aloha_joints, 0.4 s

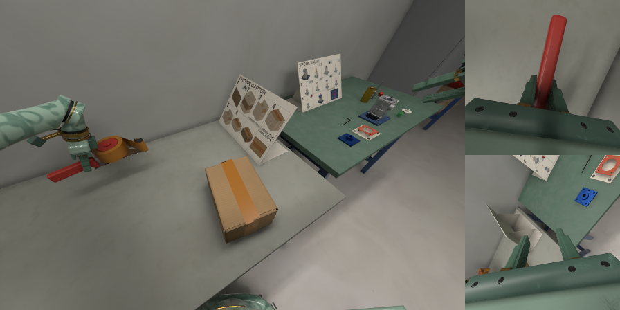R joints 94 79 -63 69 -97 82 -14, 560 -572 377, 69 27 -67, -15 -85 -50, 49. L joints 98 45 -112 49 -122 104 98, 553 511 133, -19 25 -95, 81 58 -1, 22. Torso joints 313. Base. Head -3 46. Camera 157 -4 570, 69 -4 -72, -5 -100 0
[1.717, 0.779, -1.948, 0.854, -2.129, 1.814, 1.702, 0.20, 1.638, 1.385, -1.108, 1.211, -1.695, 1.436, -0.250, 0.45, 0.313, 0.000, 0.000, 0.000, -0.054, 0.800]

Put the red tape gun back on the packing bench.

[1.516, 0.661, -1.895, 0.638, -2.082, 1.692, 1.767, 0.00, 1.638, 1.386, -1.107, 1.210, -1.692, 1.436, -0.252, 0.45, 0.314, 0.000, 0.000, 0.000, -0.054, 0.800]
